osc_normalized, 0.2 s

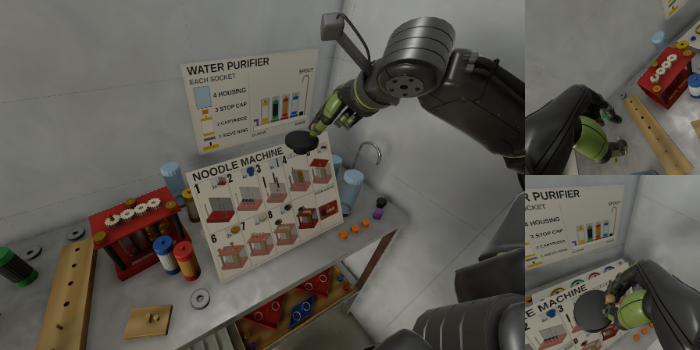R 416 -338 1185, 39 32 -87, 64 -77 0, 7, tips 15 36 124, 23 57 125, 5 59 124, -10 43 56, -22 41 51. L 422 259 1180, 1 -1 -100, -98 17 -1, 26, tips 15 -19 124, 15 -75 126, 6 -44 74, -10 -40 66, -21 -39 60. Base. Head -28 39. Camera 97 -41 1409, 68 -37 -63, -47 -88 0

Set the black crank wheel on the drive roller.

[0.115, 0.280, 0.003, -0.002, 0.000, 0.162, 1.00, 0.000, 0.000, 0.000, 0.000, 0.000, 0.000, 0.000, 0.000, 0.000, 0.000, 0.000, 0.000, 0.000, 0.000, 0.000, 0.000, 0.000, 0.000, 0.000, 0.000, 0.000, 0.46, 0.000, 0.000, 0.000, 0.000, 0.000, 0.000, 0.000, 0.000, 0.000, 0.000, 0.000, 0.000, 0.000, 0.000, 0.000, 0.000, 0.000, 0.000, 0.000, 0.000]
